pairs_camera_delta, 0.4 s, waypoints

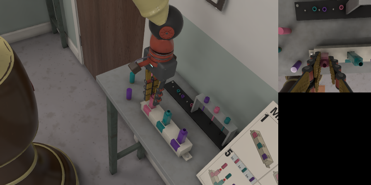R 46 15 849, -7 65 75, 54 66 -52, 18. Base. Camera 729, 7 -65 -76

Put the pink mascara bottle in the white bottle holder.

position x=-1 y=+1 z=+0 rotation rx=+0.0 ry=+0.0 rz=+0.1 grip=+13 | base forward=+0 left=+0 turn_left=+0.0
